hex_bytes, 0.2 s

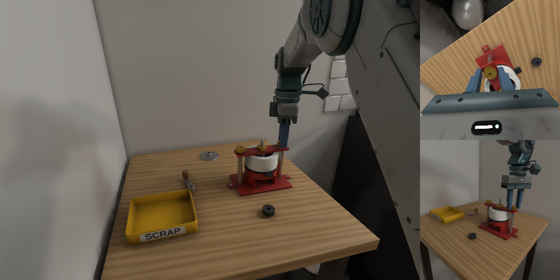R 207 272 591, 0 100 0, -22 0 -98, 34. Camera 407, -1 41 91, 100 4 0

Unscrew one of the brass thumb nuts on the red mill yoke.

8008008007FF7FF809D82
